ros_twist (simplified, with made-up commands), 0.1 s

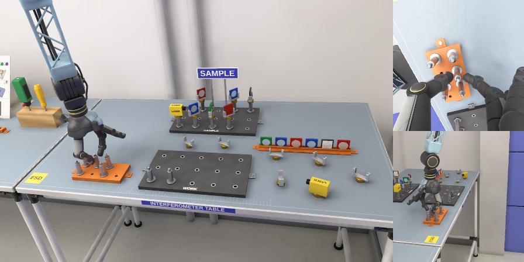R 734 -57 64, 6 -4 -100, 86 -50 7, 22, tips 0 -24 175, 30 124 157, 0 21 178, -30 120 161. Base. Camera -279 -472 737, 85 4 -52, -1 -100 -10

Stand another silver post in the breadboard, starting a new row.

twist: {linear: {x: 0.002, y: -0.001, z: -0.007}, angular: {x: 0.00, y: 0.00, z: 0.00}}
gripper: {position: 0.015}
thumb: {thumb_x: 0.000, thumb_y: 0.011, thumb_z: 0.000}
index: {index_x: 0.000, index_y: 0.000, index_z: 0.000}
middle: {middle_x: 0.000, middle_y: -0.012, middle_z: 0.000}
ring: {ring_x: 0.000, ring_y: 0.000, ring_z: 0.000}
cmd_vel: {linear: {x: 0.000, y: 0.000}, angular: {z: 0.00}}
